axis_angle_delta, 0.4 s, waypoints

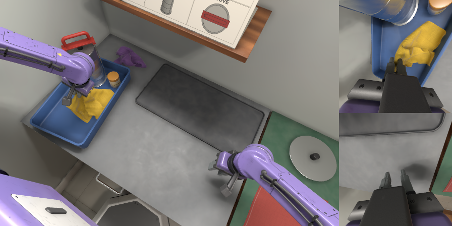R 444 -165 87, -5 25 -97, 18 -95 -26, 30. L 392 427 125, -7 40 -91, 14 -90 -41, 10. Base. Camera 219 -79 798, 40 22 -89, 55 -84 4

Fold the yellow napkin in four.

right position: 0.0 0.0 0.0
left position: -0.3 -0.4 3.2; rotation: 0.95 0.06 -0.32 1.7; gripper: 0.7
base: 0.0 0.0 0.0
